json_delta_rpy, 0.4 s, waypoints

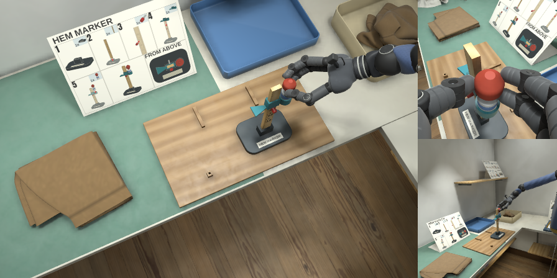R 758 -277 303, 35 76 -55, 89 -46 -6, 28, tips 0 -25 176, 15 25 178, -15 25 178. Base. Camera 255 181 1441, 36 -15 -92, -38 -93 0

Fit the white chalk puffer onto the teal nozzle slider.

{"arm": {"position": {"x": 1.1, "y": 1.0, "z": -0.7}, "rotation": {"roll": 0.0, "pitch": -0.1, "yaw": 0.0}, "grip": 0.14, "thumb": {"thumb_x": 0.0, "thumb_y": 1.0, "thumb_z": -0.5}, "index": {"index_x": 0.0, "index_y": -0.5, "index_z": -0.5}, "middle": {"middle_x": 0.0, "middle_y": -1.0, "middle_z": -0.5}}}
